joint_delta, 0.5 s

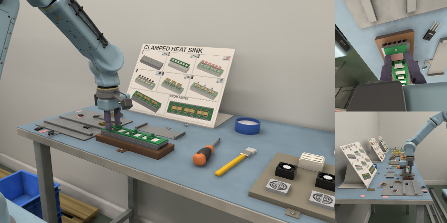R joints 8 14 2 122 -14 50 -108, 446 -44 45, 1 -1 -100, 100 -1 1, 28. Torso joints 356. Base. Camera -156 -639 335, 81 52 -28, 54 -84 2

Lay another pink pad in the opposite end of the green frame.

R484485504460481565518505 B500500500
